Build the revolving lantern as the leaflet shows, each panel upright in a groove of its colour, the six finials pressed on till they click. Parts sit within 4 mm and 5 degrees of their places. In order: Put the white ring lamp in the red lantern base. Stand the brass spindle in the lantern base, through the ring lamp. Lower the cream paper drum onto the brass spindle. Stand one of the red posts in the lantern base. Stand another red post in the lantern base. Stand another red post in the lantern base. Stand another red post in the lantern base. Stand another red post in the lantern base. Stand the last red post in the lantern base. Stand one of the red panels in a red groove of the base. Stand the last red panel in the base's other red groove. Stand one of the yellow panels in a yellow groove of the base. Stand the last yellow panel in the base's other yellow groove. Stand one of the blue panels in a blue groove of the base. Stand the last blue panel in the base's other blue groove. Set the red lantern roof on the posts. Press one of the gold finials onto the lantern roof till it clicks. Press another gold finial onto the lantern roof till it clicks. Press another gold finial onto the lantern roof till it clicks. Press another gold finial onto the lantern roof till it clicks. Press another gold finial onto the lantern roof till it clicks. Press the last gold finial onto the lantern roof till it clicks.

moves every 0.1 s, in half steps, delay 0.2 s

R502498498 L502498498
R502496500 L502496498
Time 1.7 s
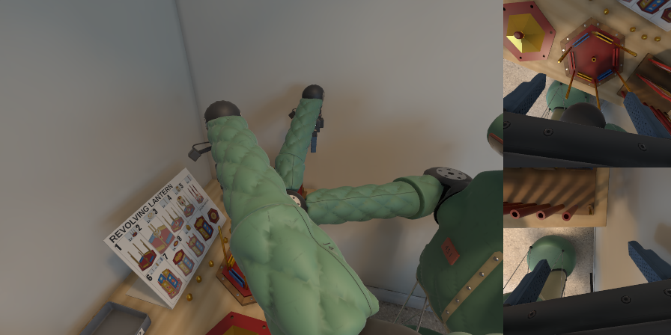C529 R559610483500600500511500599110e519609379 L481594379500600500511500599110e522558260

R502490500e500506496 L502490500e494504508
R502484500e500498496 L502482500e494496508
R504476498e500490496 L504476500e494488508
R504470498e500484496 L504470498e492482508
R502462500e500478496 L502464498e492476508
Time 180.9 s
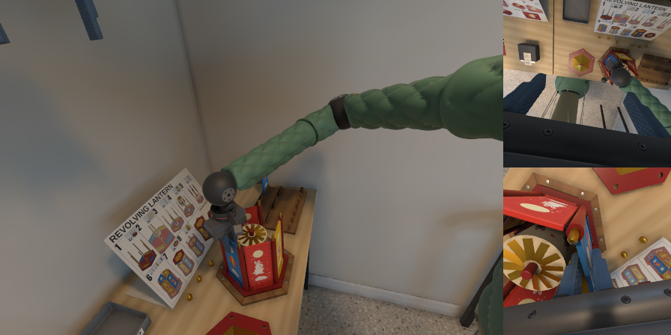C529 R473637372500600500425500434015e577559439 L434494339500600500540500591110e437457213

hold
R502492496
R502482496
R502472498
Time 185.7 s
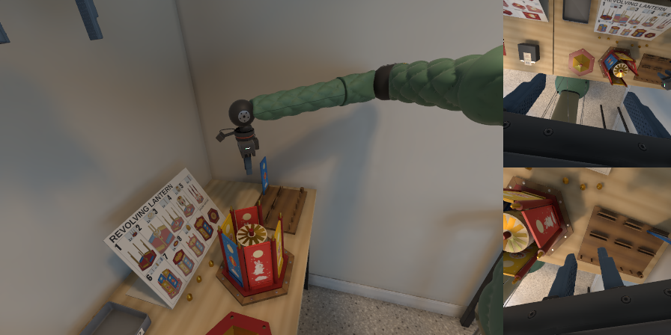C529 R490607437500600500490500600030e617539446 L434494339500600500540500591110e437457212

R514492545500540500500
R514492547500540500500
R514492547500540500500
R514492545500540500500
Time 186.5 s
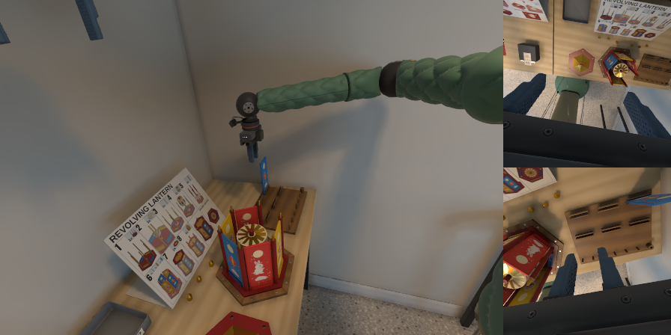C529 R495605457500600500545500589030e622538446 L434494339500600500540500591110e437458212

R516498545500540500500e488502501
R514500543500540500500e488500501
R514500543502540500500
R514502543502538500500
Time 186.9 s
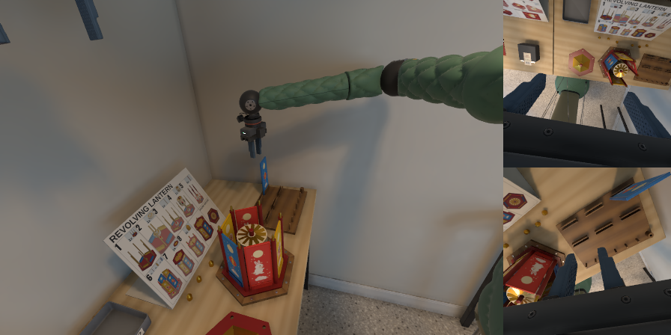C529 R498606467500600499569501572030e623537445 L434494339500600500540500591110e437458212

R514506543500540500500
R512506543500540500500
R512508541500540500500
R514510539502540500500
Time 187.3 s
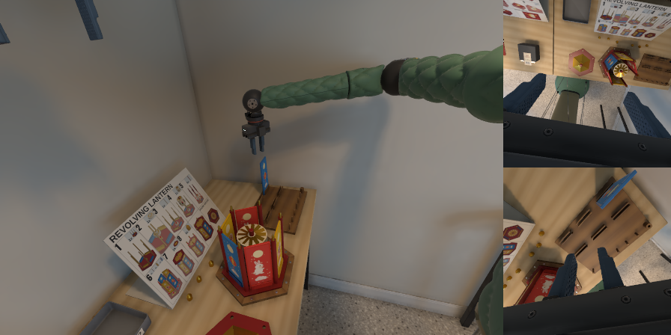C529 R500607476500600499587500550030e623537445 L434494339500600500540500591110e437457212

R514514539502540500500
R512516539502540500500
R510520537500540500500
R510522533500538500500
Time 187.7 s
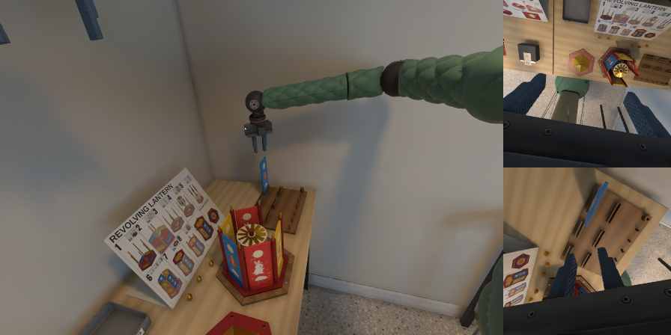C529 R503611485500600500597500524030e623538445 L434494339500600500540500591110e437457212

R512528533500540500500
R510532531502540500500
R509540526502540500500
R507546524502540500500e468520500
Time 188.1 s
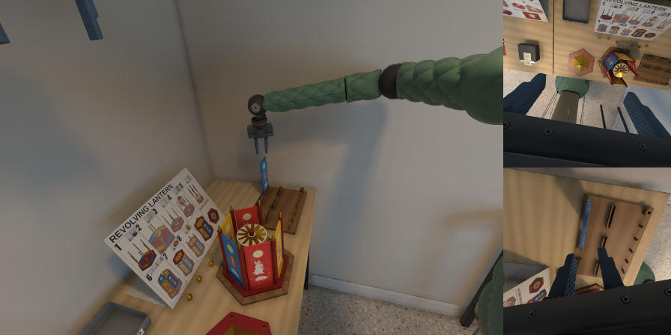C529 R505617492500600500600500496030e622540445 L434494339500600500540500591110e437457212

R507558518500540500500
R505564514500536502500
R506564506500526500500
R504550500502512500500
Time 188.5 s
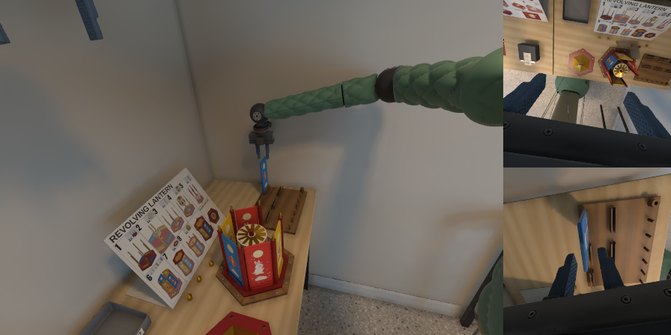C529 R506630497500600499595500468030e619543445 L434494339500600500540500592110e437458212

R500528496502504500500
hold
hold
R502494498
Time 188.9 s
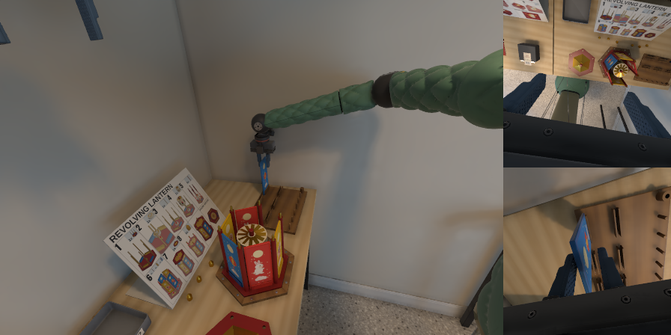C529 R506637497500600500593500462030e617546445 L434494339500600500540500591110e437458212

R502494498500500500470
hold
hold
hold
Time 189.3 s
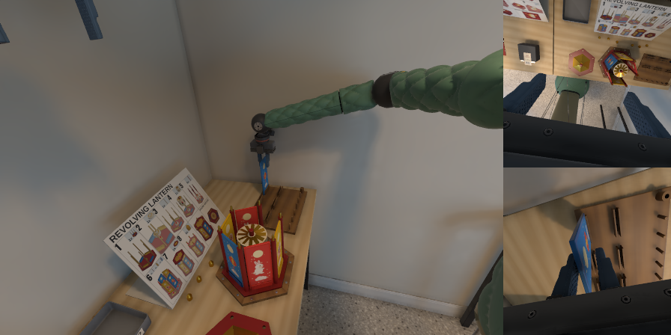C529 R506637497500600500593500462005e617546445 L434494339500600500540500591110e437458212

hold
hold
R502470496
R502444496
R502436496500498500500
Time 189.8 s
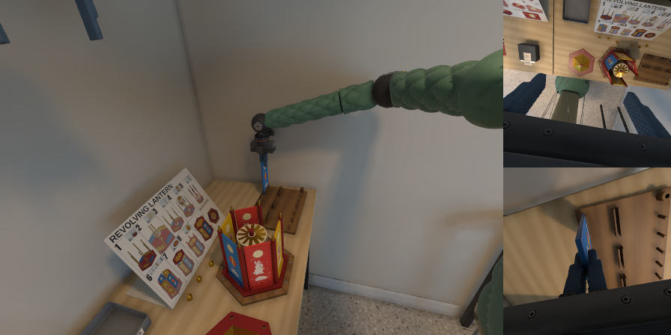C529 R506637497500600500593500463005e617546445 L434494339500600500540500591110e437458212

R500450494500496500500
R501466484500490500500
R502482466500482500500
R503488436500474500500
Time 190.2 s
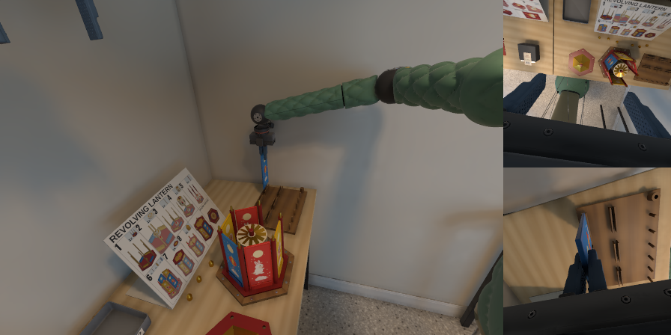C529 R506626496500600500594500466005e620542445 L434494339500600500540500591110e437458212

R505484406500466500500
R504480386500464500500e516488499
R506480382498464500500
R504480380498466500500
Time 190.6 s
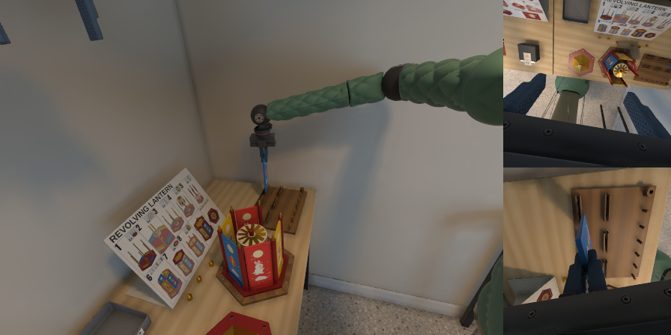C529 R506624483500600501599500484005e625541445 L434495339500600500540500591110e437458212

R504482378498466500500
R504482380500466500500
R504484380500466500500
R504486382498468500500
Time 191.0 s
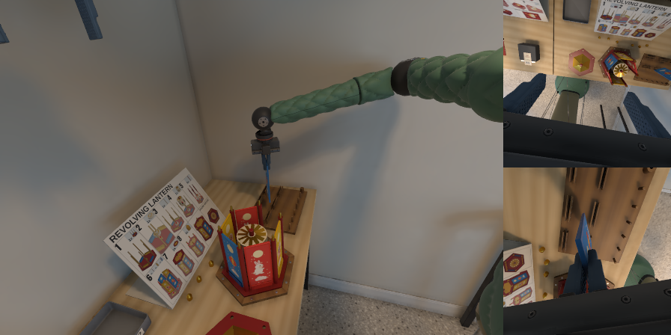C529 R507621458500600500600500509005e630537444 L434494339500600500540500592110e437458212

R504484380498466500500
R506486380498466500500
R506488378500466500500e478510503
R504490378500464500500e472512505
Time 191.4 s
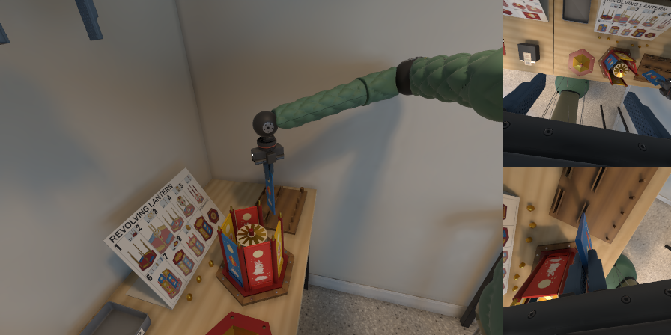C529 R508618435500600500595500532005e632537444 L434494339500600500540500592110e437458212

R504492386500464500500
R503500404498466500500
R501508430498474500500
R498524454498480500500
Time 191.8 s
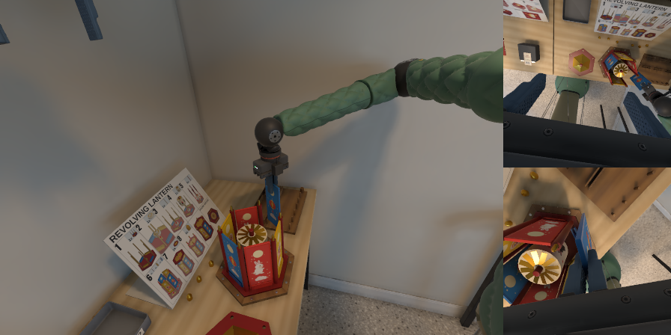C529 R509617409500600500582500557005e629539444 L434494339500600500540500592110e437458213

R494536468500486500500
R487540475
R481534479
R485528485
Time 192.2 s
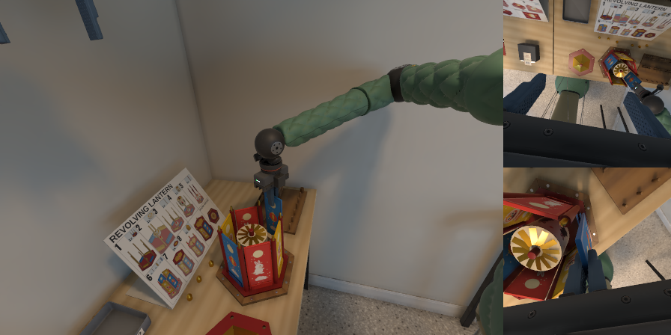C529 R508624402500600500576500565005e624543444 L434494339500600500540500591110e437458213

R491524488500498500500
R498514494
hold
R502496498
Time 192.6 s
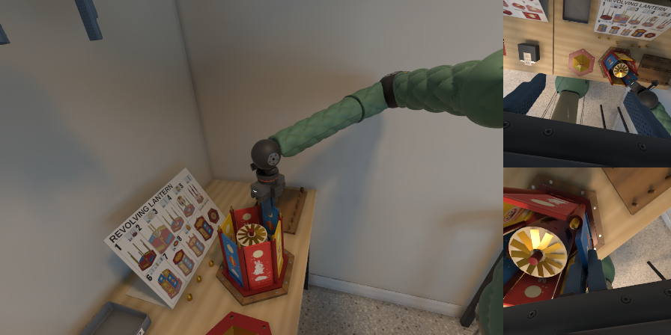C529 R505630400500600500575500566005e621546444 L434494339500600500540500591110e437458213

hold
hold
hold
hold
R500500498
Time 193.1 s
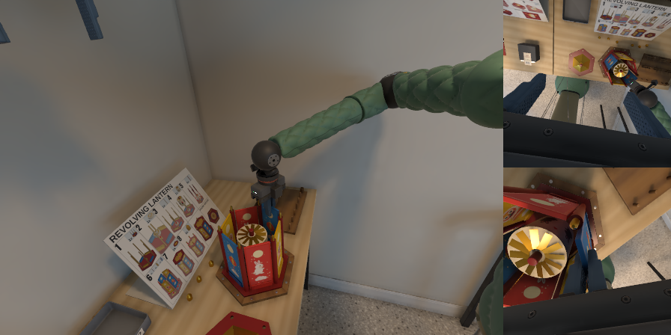C529 R505630400500600500575500566005e620547444 L434494339500600500540500591110e437458213

R500504500500502500500
R500506500
R500508498
R502508496
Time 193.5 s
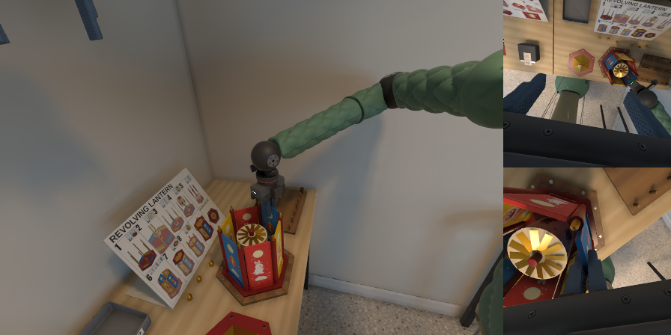C529 R505631400500600499575500566005e620547444 L434494339500600500540500592110e437458213

R502510496
R502510496
R500508496
R500508498
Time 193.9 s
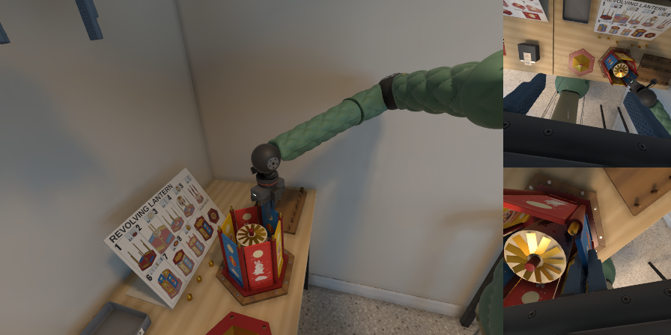C529 R505633400500600499576500565005e620548444 L434494339500600500540500591110e437457213

R502508498
R502508498
R500504498
R500502498502500500500
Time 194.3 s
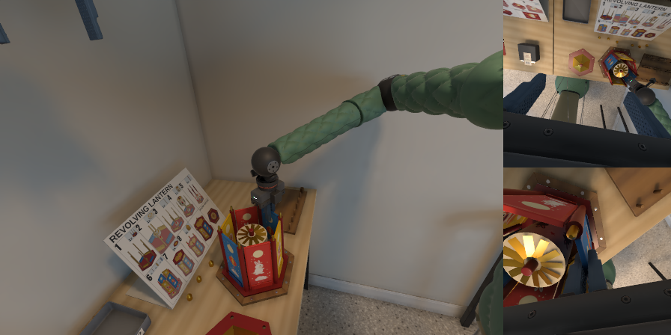C529 R505636400500600499576500565005e619549444 L434494339500600500540500591110e437458213

hold
hold
R502498498500500500510
R502498498500500500504
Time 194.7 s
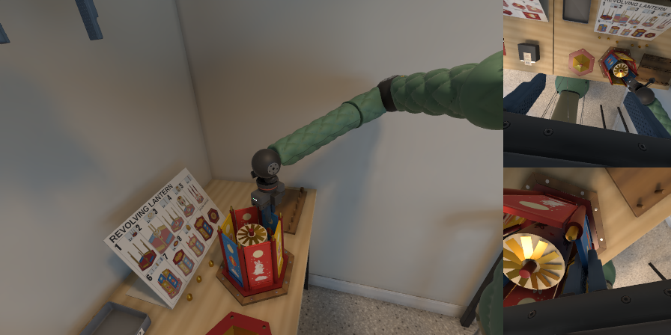C529 R505637400500600500576500565005e619549444 L434494339500600500540500591110e437458213

hold
hold
hold
hold
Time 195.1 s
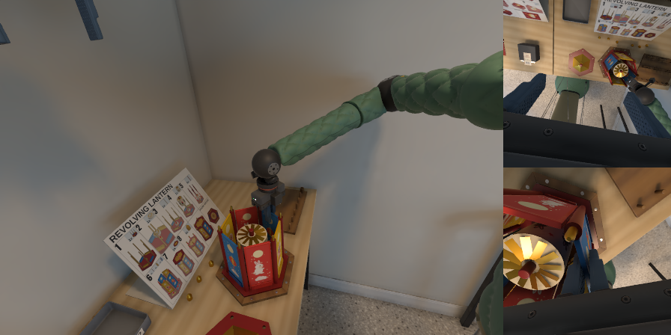C529 R505637400500600500576500565008e619549444 L434494339500600500540500591110e437458213

hold
R500486498e486498501
R500476498e490492503
R500468498
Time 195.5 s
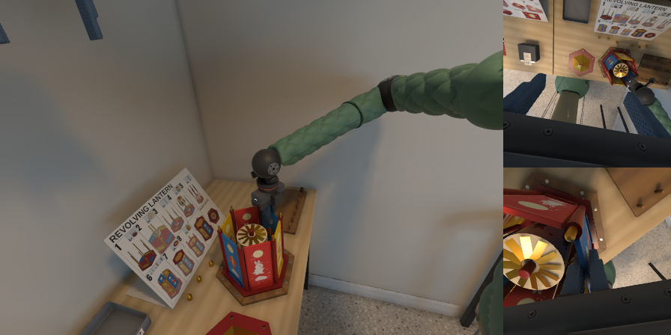C529 R505637400500600500576500565008e619549444 L434494339500600500540500591110e437457212

R502468496
R502468496
R502468496
R502462498
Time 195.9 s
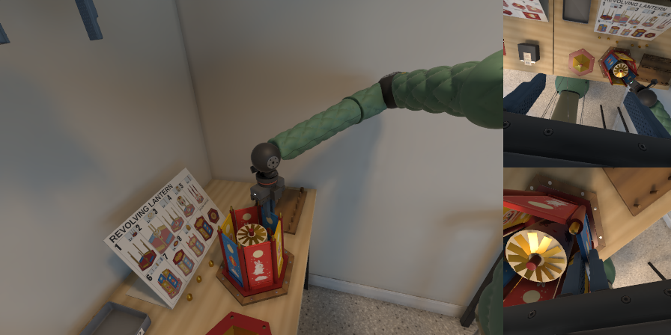C529 R505630400500600500576500565008e620546445 L434494339500600500540500591110e437458213

R500458498
R500468496
hold
hold
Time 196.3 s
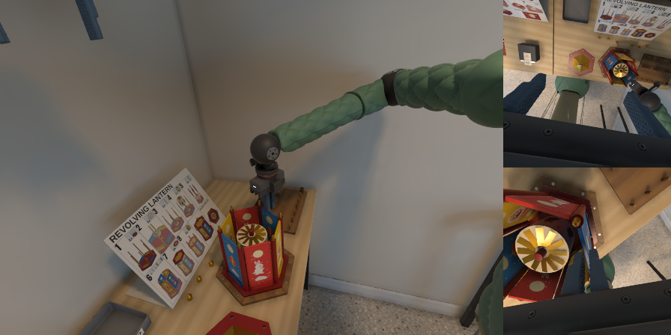C529 R505624400500600500576500565008e621545445 L434494339500600500540500591110e437458213

hold
R502496498
R500496496500500500530
R493492478500494500500
R484488453500486500500
R474482425502482500500
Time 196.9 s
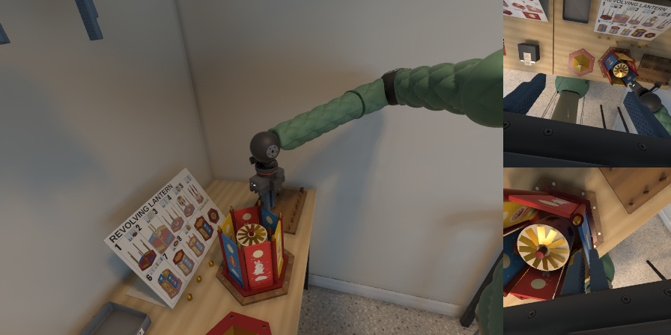C529 R505623400500600500576500566016e620545445 L434494339500600500540500591110e437458213

R465482404502480500500
R459484390500480500500e402540495
R458486388500480500500e394540491
R460490388500480500500e393540487
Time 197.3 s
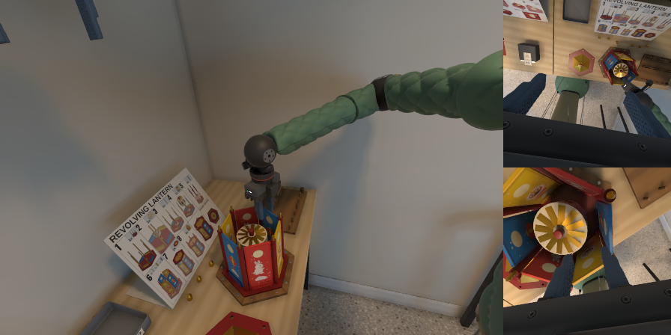C529 R499620384500600500566500575038e606551444 L434494339500600500540500592110e437458213

R461498390500482500500e391544481
R460504388500482500500e387548474
R461510390500482500500e388548466
R461520390500482500500e392552461
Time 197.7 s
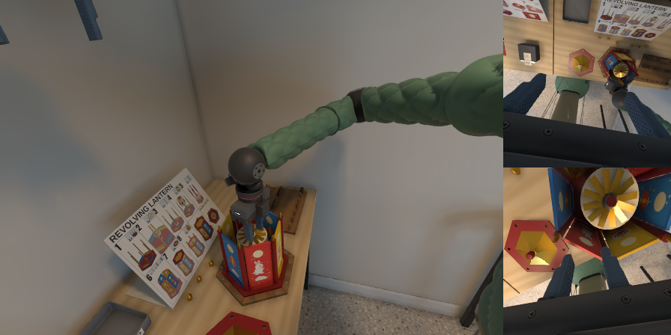C529 R490620362500600500556500583038e584559441 L434494339500600500540500591110e437458213

R459530390500482502500e392550455
R463544396500482500500
R467554406500484500500
R470570414500484500500
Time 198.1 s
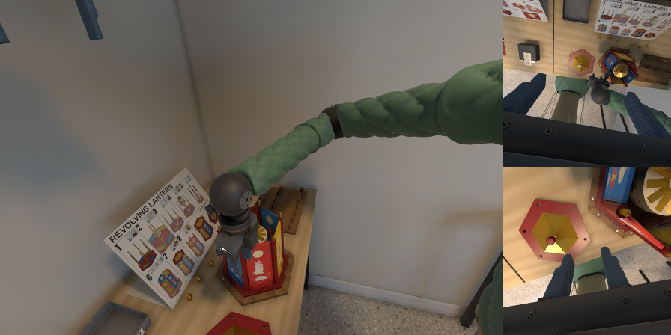C529 R482625339500600501544500590038e563569432 L434494339500600500540500591110e437457213

R474582427500486502500
R481594445500488502500e462552456
R488600461500490502500e478546465
R495588478500492500500
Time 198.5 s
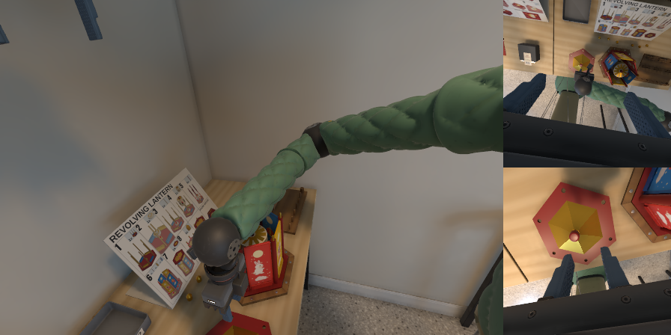C529 R476638325500600501535499594038e552579424 L434494339500600500540500591110e437457213

R499570488500494500500
R498536496
R500516496
hold
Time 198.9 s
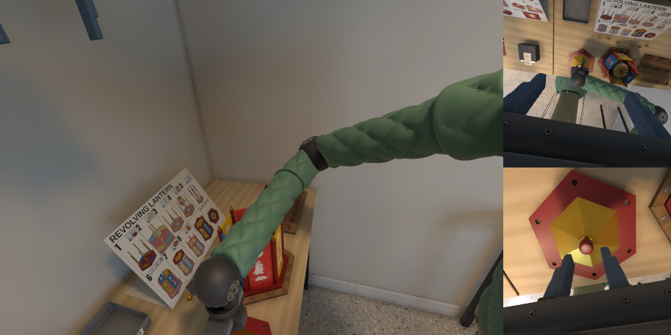C529 R474658319500600501529499596038e550587418 L434494339500600500540500591110e437457213

hold
R502514498
R502530498
R502540498
